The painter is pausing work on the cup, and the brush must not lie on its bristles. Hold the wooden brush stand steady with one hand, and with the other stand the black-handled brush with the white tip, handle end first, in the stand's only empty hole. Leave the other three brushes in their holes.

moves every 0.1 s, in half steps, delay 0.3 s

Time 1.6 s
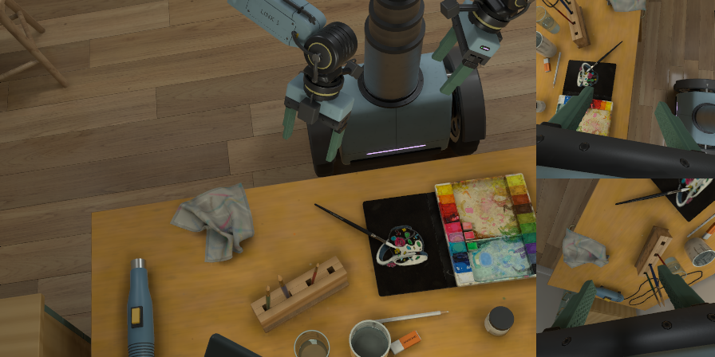C562 R487786410476591466582500443084e447726483 L549775441450583476492524597084e640740490

R510498477494506502500 L498500494502484506500e500478508
R510498477494508502500 L495502497502488506500e494448516
R509498479494508502500 L490502503504488507500e478400533
R511496472494510500500 L497500497504480509500e454364553
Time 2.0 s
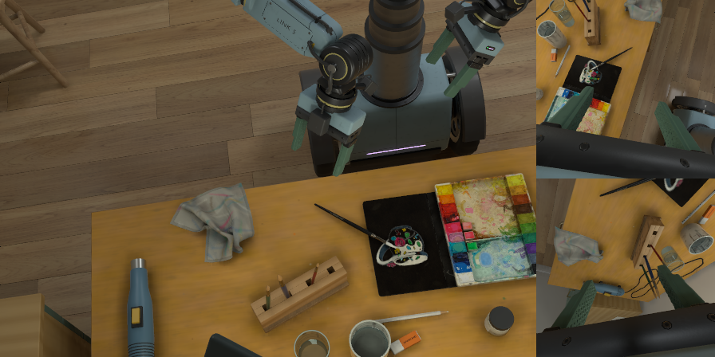C562 R490785404473589464578498437084e455726479 L548775439449580469476521595084e642739491

R519496456490516501500 L502498485504466514500e427356567
R528494441486520504500 L505496480505456517500e406374566
R530494434487522505500 L505496478505452519500e401406557
R530494434486524504500 L501498481505452519500e404434546
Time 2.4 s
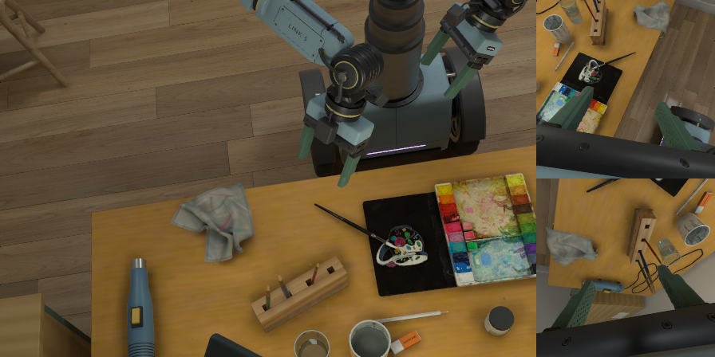C562 R492785398469587462572496431084e461727476 L547775439448578465462516591084e637719498

R528496443486520504500 L500500484504458515500e420458533
R523496455488516503500 L501498487504466514500e440476524
R513498472492510502500 L500500494503480510500
hold
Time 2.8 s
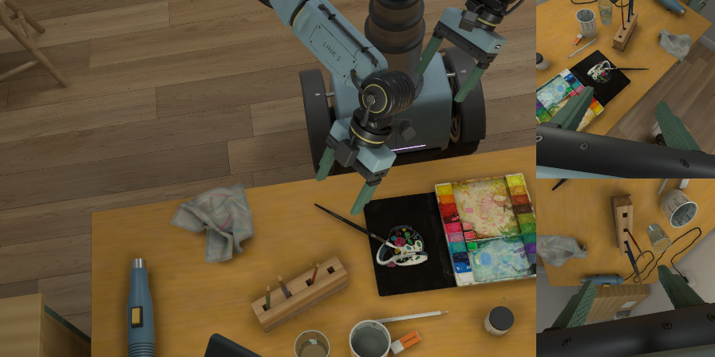C562 R499783384460582460560490420084e479733470 L547775435452572450431505573084e616698510

R499498498
L498500501
hold
R502504499 L500504500
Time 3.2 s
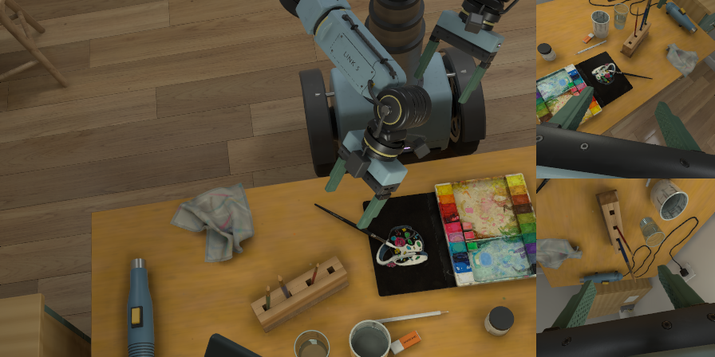C562 R501783379456580459555488417084e492739468 L547775433455570445423500564084e608695513

R500514500e498512501 L500514500e496510501
R500526500e498524501 L500526500e496524501
R500536500e498534501 L500536500e498536501
R500542500e498540501 L500542500e498540499
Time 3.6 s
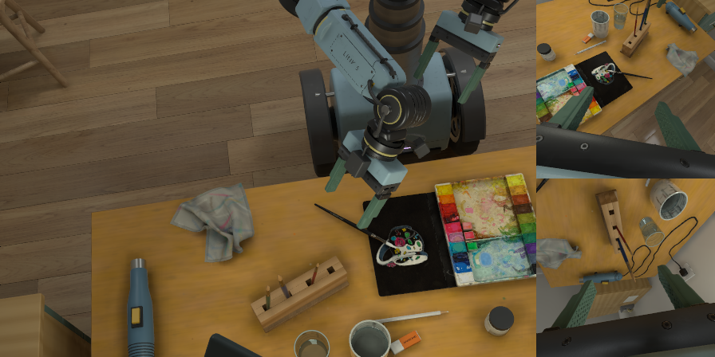C562 R502783379456580459555488418084e491739468 L547775433455570445423500564084e608695513

R500548500e498542499 L500550500e497542497
R500546500e498540499 L500546500e498540499
R500540500e498538501 L500540500e498538501
R500534500e500538500 L500534500e499538502
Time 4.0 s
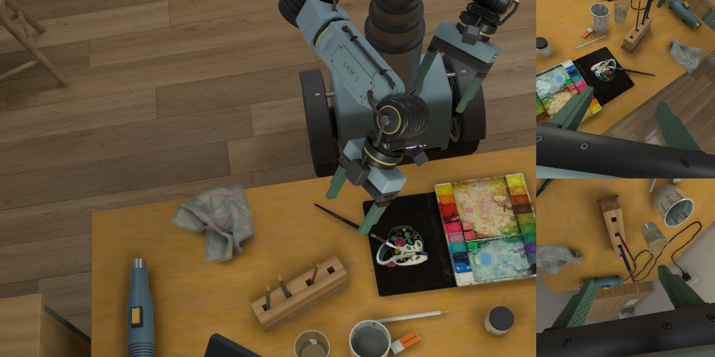C562 R502792379456580459555488418084e491746468 L547784433455570445423500564084e608702513

R498538501e500538500 L500536500e499538502
R500538500e500538500 L500538500e499538502
R500538500e500538500 L500540500e498538501
R500538500e500538500 L500538500e498538501
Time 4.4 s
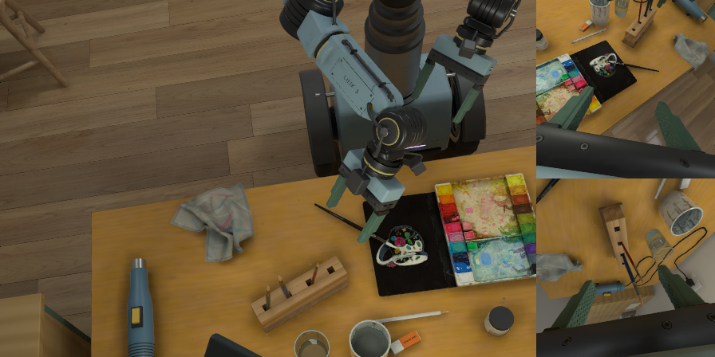C562 R502801379456580459555488418084e491755468 L547793433455571445423500564084e607710513

R500536500e500538500 L500536500e499538502
R500538500e500538500 L500536500e499538502
R500538500e500538500 L500538500e499538502
R500538500e500538500 L500538500e498538501
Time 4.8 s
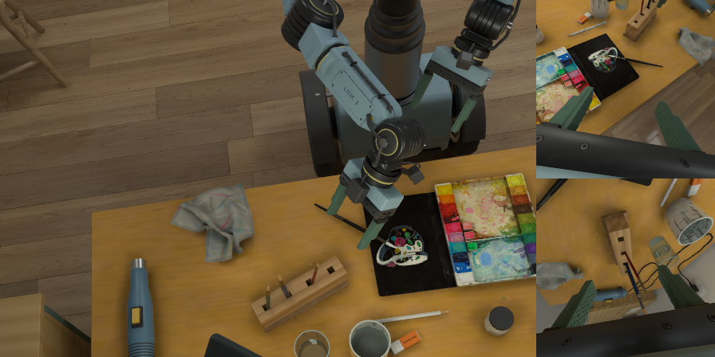C562 R501810379456580459555488418084e491763468 L547802433455571445423500564084e607719512

R500536500e500538500 L500538500e499538502
R500538500e500538500 L500540500e498540501
R500540500e500538500 L500540500e498540501
R500540500e500540500 L500538500e498538501
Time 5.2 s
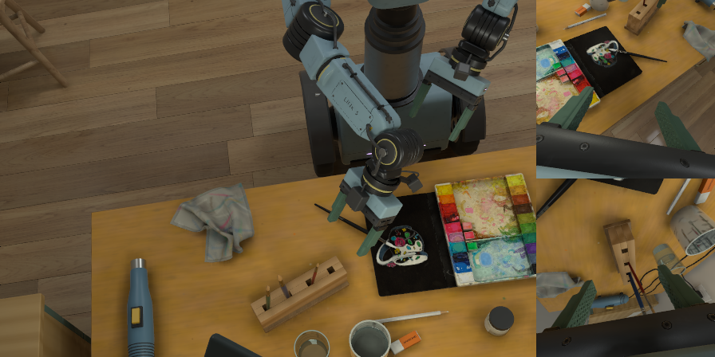C562 R502818379456580459555488418084e491772468 L547810433455571445423500564084e607728513

R500534500e500536500 L500532500e501536504
R500524500e502532501 L500524500e502534508
R500510500e502518501 L500512500e502520506
Le501504502
